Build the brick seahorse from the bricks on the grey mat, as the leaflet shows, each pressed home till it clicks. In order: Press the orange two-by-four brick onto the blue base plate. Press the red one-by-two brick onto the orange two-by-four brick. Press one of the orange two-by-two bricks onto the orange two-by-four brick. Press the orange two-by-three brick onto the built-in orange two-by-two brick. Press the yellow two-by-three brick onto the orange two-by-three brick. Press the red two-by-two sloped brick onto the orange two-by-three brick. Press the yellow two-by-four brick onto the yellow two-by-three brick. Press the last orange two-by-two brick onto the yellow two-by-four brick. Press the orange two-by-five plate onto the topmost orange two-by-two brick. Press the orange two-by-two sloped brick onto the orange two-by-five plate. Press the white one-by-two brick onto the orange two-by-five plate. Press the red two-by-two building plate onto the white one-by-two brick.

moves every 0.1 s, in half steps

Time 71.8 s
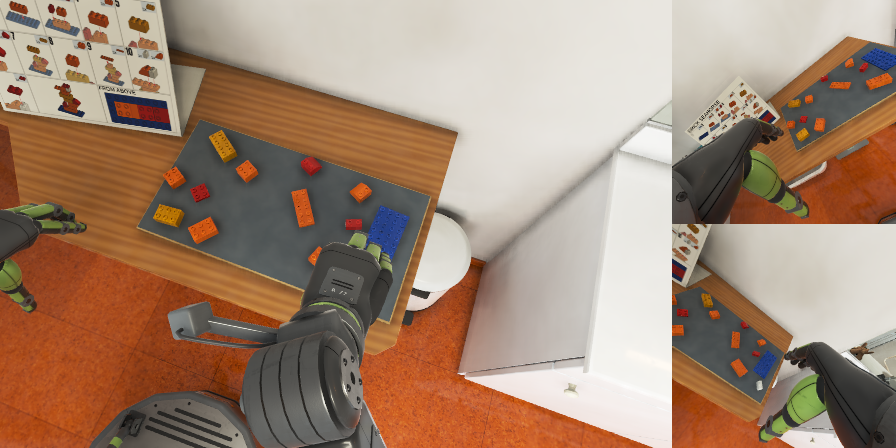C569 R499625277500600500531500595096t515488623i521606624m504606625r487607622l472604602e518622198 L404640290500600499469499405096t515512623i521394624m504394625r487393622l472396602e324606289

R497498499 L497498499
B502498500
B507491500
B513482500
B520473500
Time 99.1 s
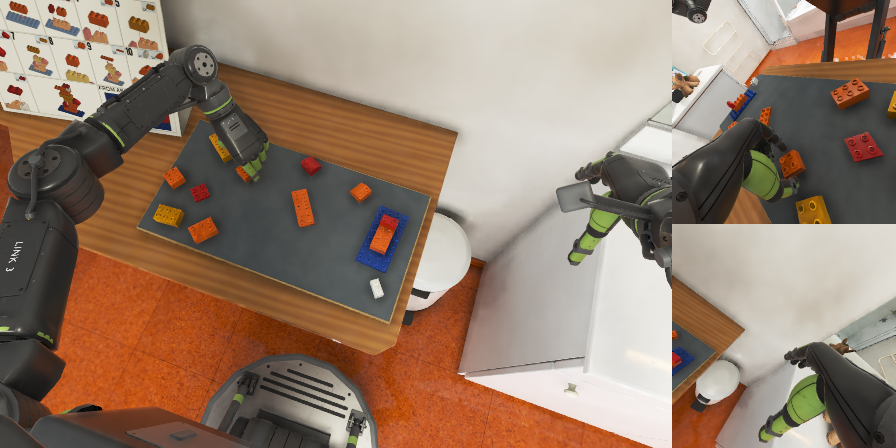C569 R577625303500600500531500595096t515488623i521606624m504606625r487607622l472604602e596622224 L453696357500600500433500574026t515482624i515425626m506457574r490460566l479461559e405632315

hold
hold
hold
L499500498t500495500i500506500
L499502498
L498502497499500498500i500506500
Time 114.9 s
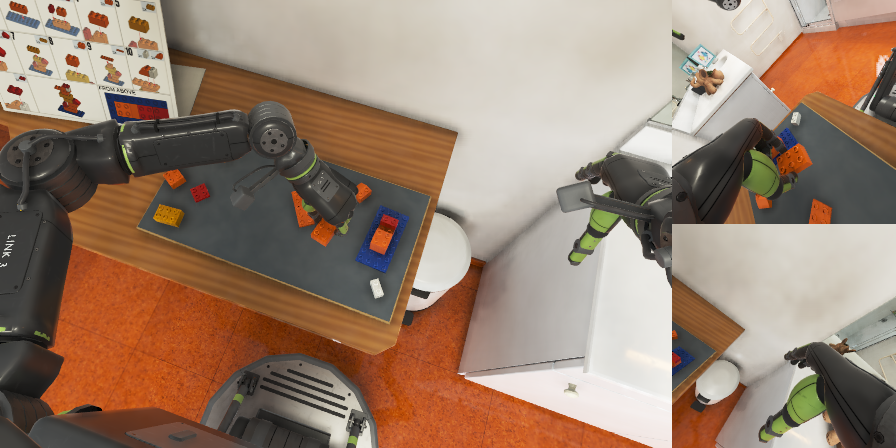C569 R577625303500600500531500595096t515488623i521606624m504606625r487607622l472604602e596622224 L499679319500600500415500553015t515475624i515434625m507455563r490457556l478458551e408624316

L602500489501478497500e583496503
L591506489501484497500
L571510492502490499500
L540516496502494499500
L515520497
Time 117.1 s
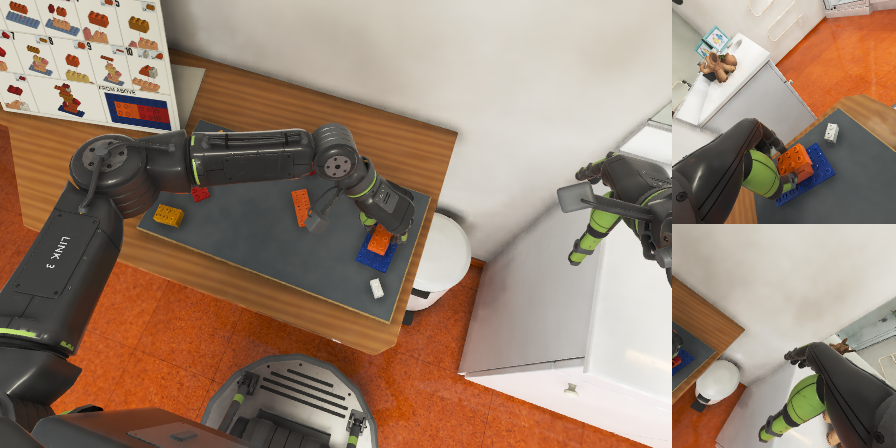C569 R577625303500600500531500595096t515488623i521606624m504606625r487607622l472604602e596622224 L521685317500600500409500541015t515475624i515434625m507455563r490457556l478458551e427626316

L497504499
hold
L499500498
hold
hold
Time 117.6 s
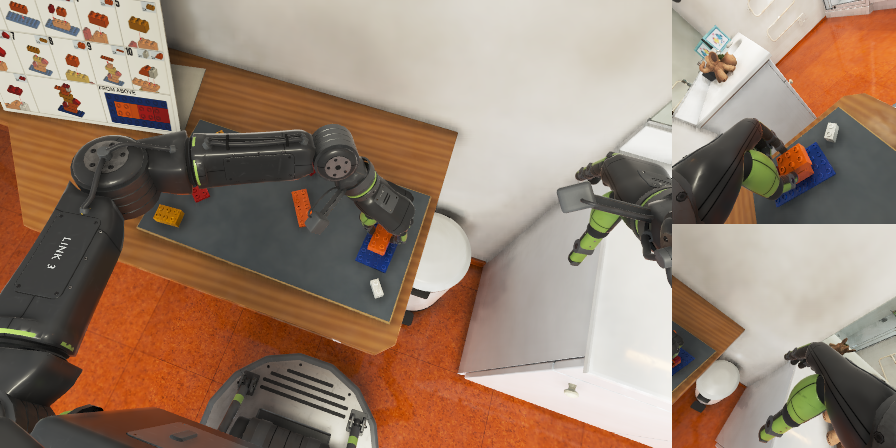C569 R577625303500600500531500595096t515488623i521606624m504606625r487607622l472604602e596622224 L521685317500600500409500541015t515475624i515434625m507455563r490457556l478458551e427627316

hold
L497506499t503479494i503520493
L497512499t503478494i503521493
L496516500
L496520500
hold
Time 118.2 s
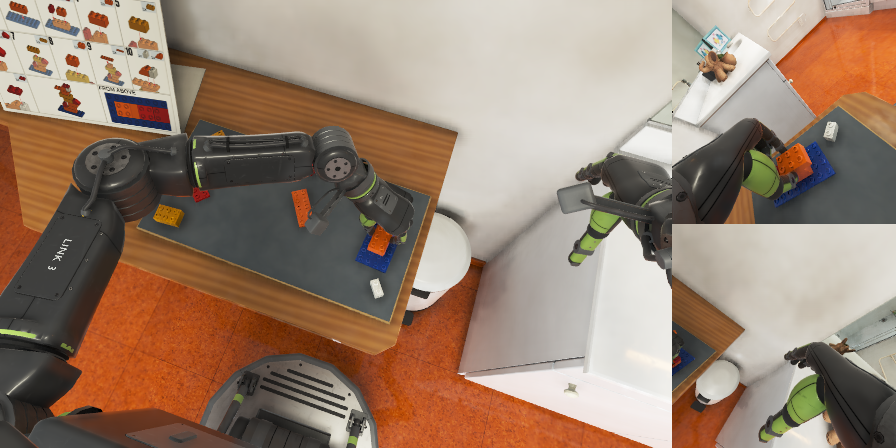C569 R577625303500600500531500595096t515488623i521606624m504606625r487607622l472604602e596622224 L521687317501600500409501541015t516475624i515435625m507455563r490457556l478458551e427628315

hold
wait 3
L496510500t501489497i501511497
L497504499t499500500i500501500
L497500499t500502500i500498500
L497498499t500504500i500496500
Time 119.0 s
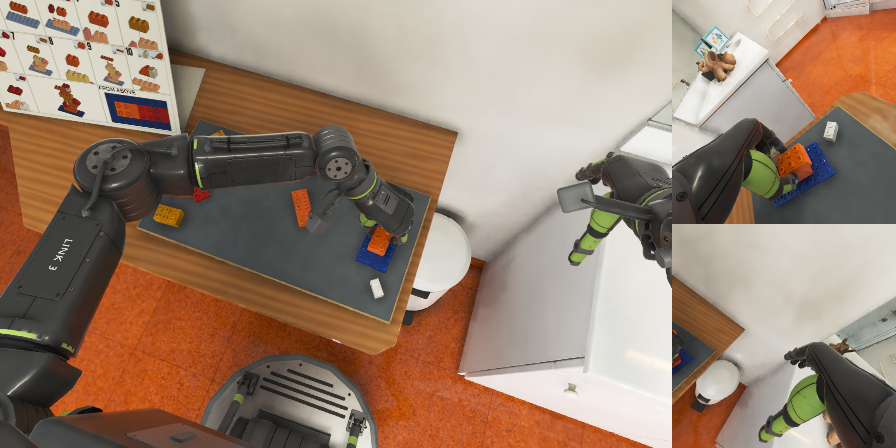C569 R578625303500600500531500595096t515488623i521606624m504606625r487607622l472604602e596622224 L521687317500600500409500541018t516477624i515433625m507455563r490457556l478458551e428628315

L497494499t500507500i500491500m500501503r500501502l500501501
L499488498i500492500m500501507r500502506l501503503
L498472497t500502500i500496500m500502507r500501504l500501504
L492456498500504500500m499500506r500503504l500501503e496472505
L460450504500520500500m499500504r500502504l501501505
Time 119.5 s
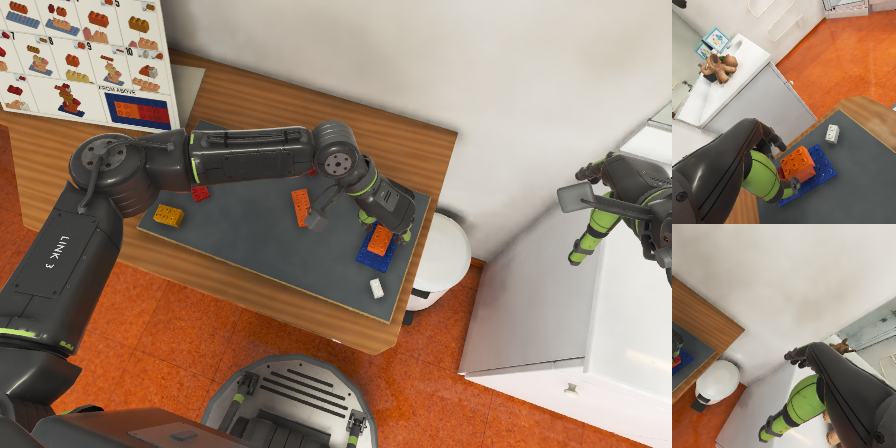C569 R577625303500600500531500595096t515488623i521606624m504606625r487607622l472604602e596622224 L521682317500600500409500542027t515482624i515425625m506457571r490459561l478460555e427625316

L426458510500540500500m500500503r500501504l501501504
L403474512500548500500r500500502l501500503
L394486513500546500500m500500501r500499501
L393494515498544501500l500500501e445498500
L393500514498544501500r500500501
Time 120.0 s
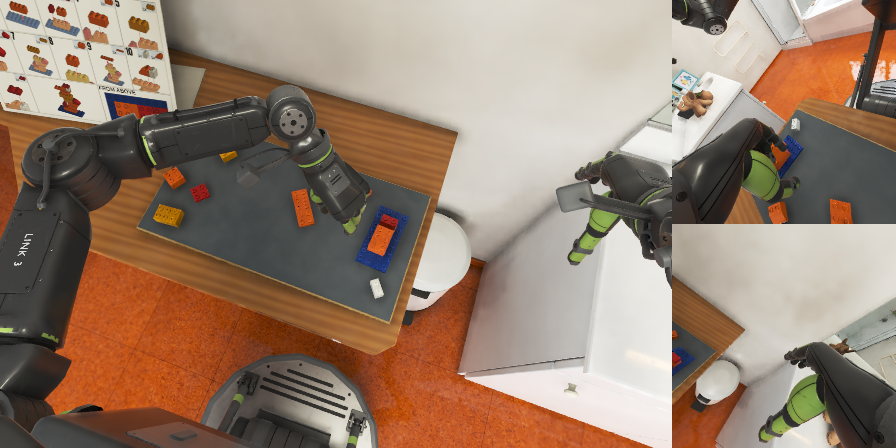C569 R577625303500600500531500595096t515488623i521606624m504606625r487607622l472604602e596622224 L497675321501600500432500573026t515482624i515425625m506457574r490460565l479461559e412624317

L393502514499544503500
L392504513499542503500
L392504513499540503500e452496493
L392506513500540500500e451496491
L391508516500540500500e453496490
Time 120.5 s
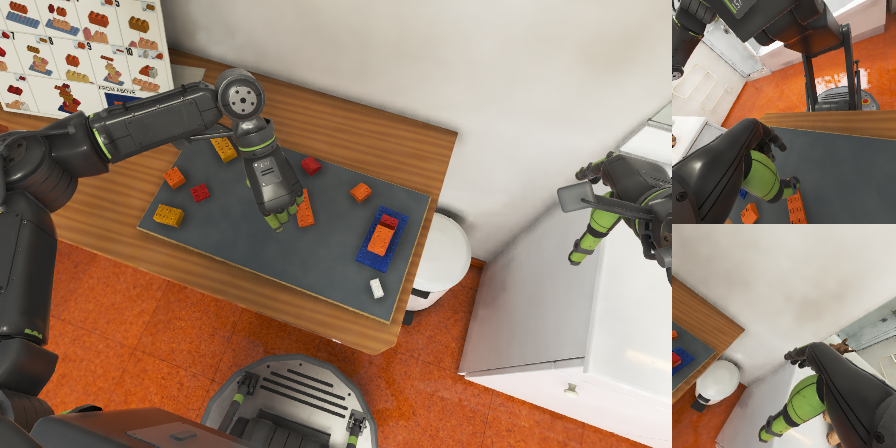C569 R577625303500600500531500595096t515488623i521606624m504606625r487607622l472604602e596622224 L469676325501600500464500593026t515482624i515425625m506457574r490460566l479461559e398623315

L393510515499540503500e456498488
L393510515499538503500e459494488
L392512513499538503500
L392512513501538502500
L394514513501538502500
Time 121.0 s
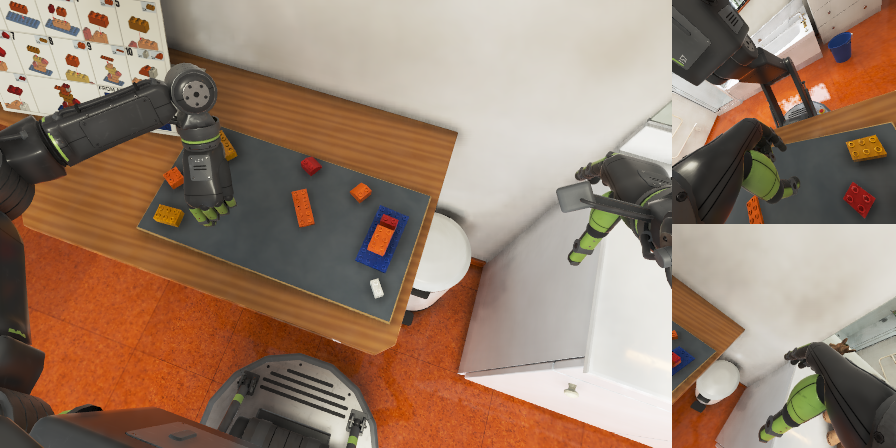C569 R577625303500600500531500595096t515488623i521606624m504606625r487607622l472604602e596622224 L440679329500600500499500600026t515482624i515425625m506457574r490460566l479461559e385623311

L397516514499536503500e463494483
L403516512499534503500e467482486
L418516510500526500500e470482486
L433516507500518500500
L456514505
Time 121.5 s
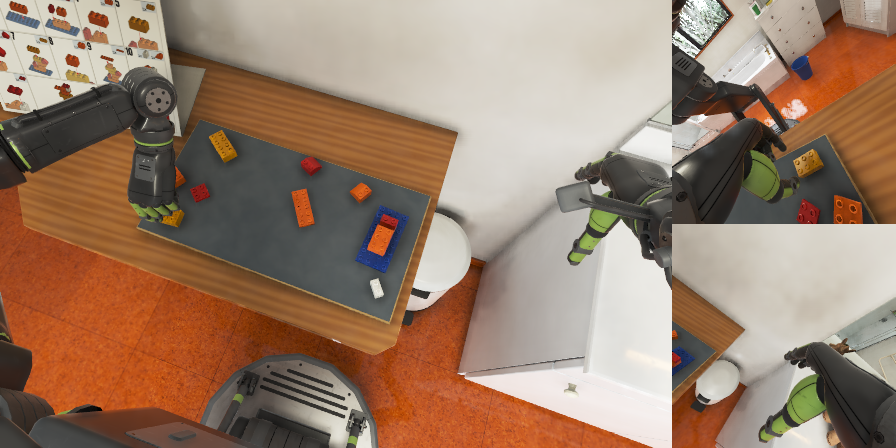C569 R577625303500600500531500595096t515488623i521606624m504606625r487607622l472604602e596622224 L417684332501600500525500597026t515482624i515425625m506457574r490460566l479461559e375620306

L473514503
L487508501501500502500
hold
L501498497
hold
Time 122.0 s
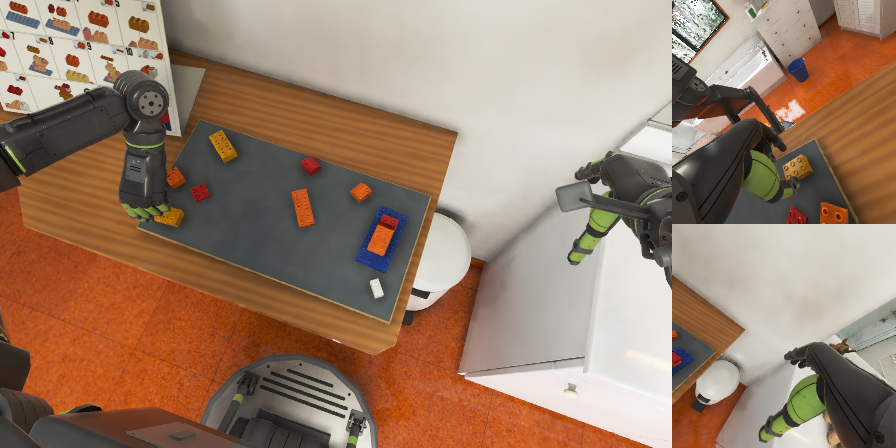C569 R577625303500600500531500595096t515488623i521606624m504606625r487607622l472604602e596622224 L413686333500600500526500596026t515482624i515425625m506457574r490460566l479461559e374621305

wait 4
L502498499
hold
hold
hold
L501510497
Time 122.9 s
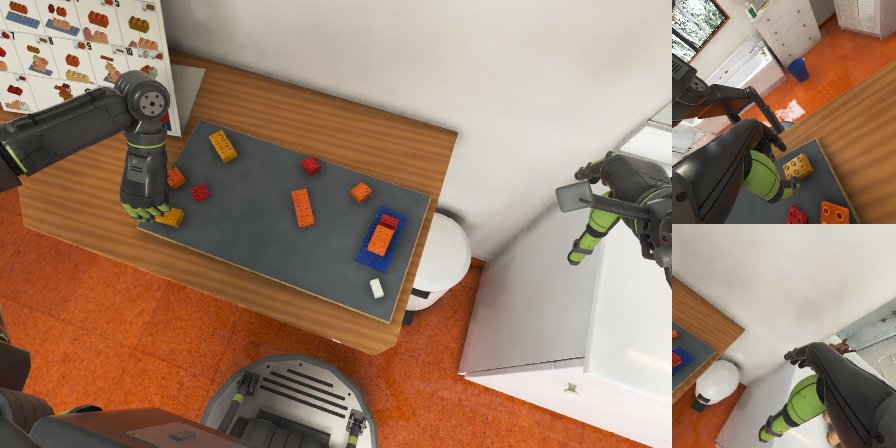C569 R577625303500600500531500595096t515488623i521606624m504606625r487607622l472604602e596622224 L414686333500600500526500596026t515482624i515425625m506457574r490460566l479461559e374621305

L502524496
L501530497500502500500
L499530498
L499528498500500500500
L501524497
